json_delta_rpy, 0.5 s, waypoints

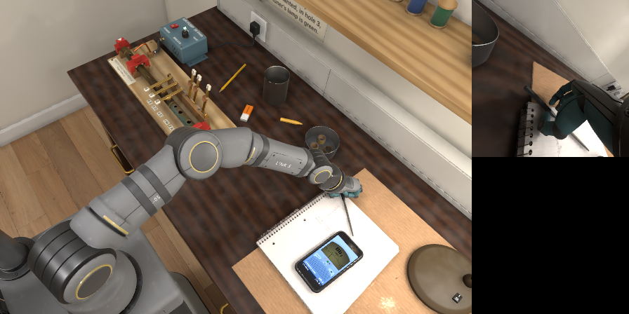R 668 -106 -4, 2 -2 -100, 84 -54 3, 9, tips 15 24 90, 15 55 92, 5 36 62. Base. Camera 157 -303 884, 33 45 -83, 80 -60 0

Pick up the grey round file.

{"arm": {"position": {"x": 0.6, "y": 0.0, "z": -3.3}, "rotation": {"roll": 0.0, "pitch": -0.1, "yaw": 0.0}, "thumb": {"thumb_x": 0.0, "thumb_y": -0.2, "thumb_z": 0.0}, "index": {"index_x": 0.2, "index_y": 0.2, "index_z": -0.1}, "middle": {"middle_x": 0.0, "middle_y": 0.6, "middle_z": -0.5}}, "base": {"forward": 0.0, "left": -0.4, "turn_left": 0.0}}
